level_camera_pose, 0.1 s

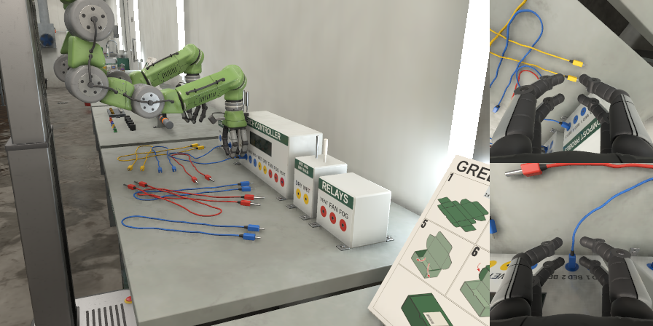R -35 389 1424, 2 100 1, -40 0 92, 26, tips 18 -21 147, 18 21 147, -18 20 147, -18 -20 147. L -208 329 1721, 0 100 1, 61 0 80, 22, tips 18 19 147, 18 -19 147, -18 -19 147, -18 19 147. Base. Camera 454, 0 29 96, 100 0 0
R491597606502600501460500592026t500500500i500500500m500500500r500500500 L448582680500600501561500580022t500500500i500500500m500500500r500500500 B500500500

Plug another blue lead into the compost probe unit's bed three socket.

R488591599501600501457500590023t500501499i500497500m500499500r500501500 L452585666500600501570500571022
